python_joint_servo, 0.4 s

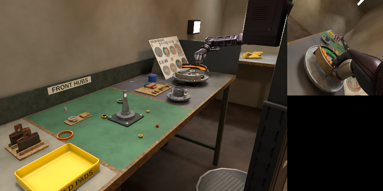R joints 50 41 -60 72 118 -71 -89, 480 -115 111, -3 32 -95, -16 93 32, 0, tips 14 34 104, 20 46 105, 5 46 105, -9 36 47, -18 35 43. Torso joints 789. Base. Camera -379 1015 412, 74 -56 -36, -61 -80 0
arm.servo_j([0.867, 0.715, -1.053, 1.262, 2.065, -1.247, -1.554])
arm.gripper.move(0.000)
arm.move_thumb(0.014, 0.034, 0.104)
arm.move_index(0.020, 0.046, 0.105)
arm.move_middle(0.005, 0.046, 0.105)
arm.move_ring(-0.009, 0.036, 0.047)
arm.move_little(-0.018, 0.035, 0.043)
torso.move(0.789)
base.move(0.000, 0.000, 0.000)

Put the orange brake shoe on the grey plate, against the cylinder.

arm.servo_j([0.849, 0.675, -1.055, 1.182, 2.057, -1.269, -1.622])
arm.move_thumb(0.018, 0.070, 0.080)
arm.move_index(0.014, 0.022, 0.091)
arm.move_middle(0.003, 0.024, 0.090)
arm.move_ring(-0.009, 0.035, 0.047)
